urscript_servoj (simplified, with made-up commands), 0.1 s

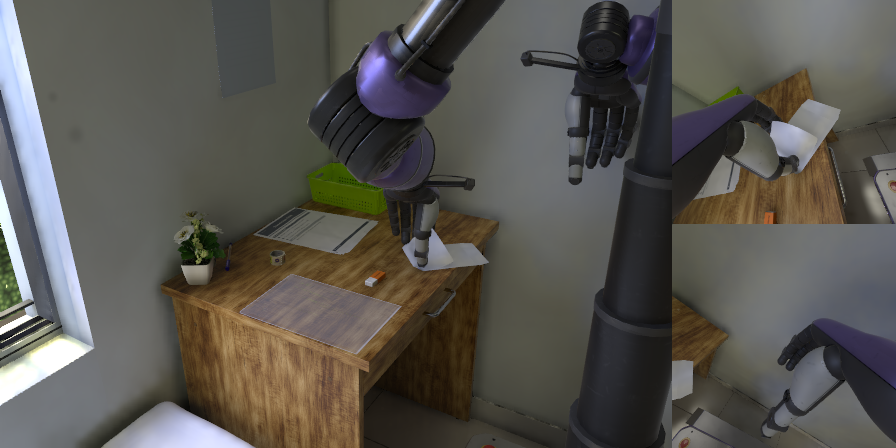R joints -39 1 -30 141 -57 -112 96, 205 -329 1016, 0 0 -100, 3 -100 0, 118, tips 16 -21 214, 37 123 219, 7 123 219, -22 124 213, -48 128 191. L joints 39 8 -90 74 37 -34 6, 515 -167 776, 0 0 -100, -34 94 0, 71, tips 32 -54 217, 37 -150 219, 7 -151 219, -22 -152 213, -48 -155 191. Torso joints 806. Camera -24 1036 1445, 50 -76 -41, -84 -54 -2
right: servoj([-0.6793, 0.0120, -0.5207, 2.4532, -0.9915, -1.9495, 1.6724])
right: rq_move(76)
right: set_thumb([0.016, -0.021, 0.214])
right: set_index([0.037, 0.123, 0.219])
right: set_middle([0.007, 0.123, 0.219])
right: set_ring([-0.022, 0.124, 0.213])
right: set_little([-0.048, 0.128, 0.191])
left: servoj([0.6825, 0.1415, -1.5726, 1.2846, 0.6504, -0.5938, 0.1119])
left: rq_move(148)
left: set_thumb([0.032, -0.054, 0.217])
left: set_index([0.037, -0.150, 0.219])
left: set_middle([0.007, -0.151, 0.219])
left: set_ring([-0.022, -0.152, 0.213])
left: set_little([-0.048, -0.155, 0.191])
set_torso([0.806])

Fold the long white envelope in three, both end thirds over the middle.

right: servoj([-0.6756, 0.0103, -0.5182, 2.4525, -0.9901, -1.9533, 1.6673])
right: set_thumb([0.016, -0.022, 0.215])
right: set_index([0.037, 0.124, 0.220])
right: set_middle([0.007, 0.123, 0.220])
left: servoj([0.7482, 0.1301, -1.6369, 1.2022, 1.0038, -0.5292, -0.2602])
left: rq_move(144)
left: set_thumb([0.028, -0.051, 0.218])
left: set_middle([0.007, -0.150, 0.220])
left: set_ring([-0.022, -0.151, 0.213])
left: set_little([-0.048, -0.154, 0.191])
